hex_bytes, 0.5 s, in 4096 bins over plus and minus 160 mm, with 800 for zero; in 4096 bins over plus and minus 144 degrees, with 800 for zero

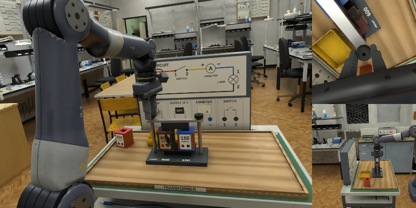R -43 256 772, 0 100 0, -53 1 -85, 27. Camera 1294, -3 27 96, 99 10 0

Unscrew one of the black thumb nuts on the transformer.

7FB7FF7FE7FE7FE4A3C4D
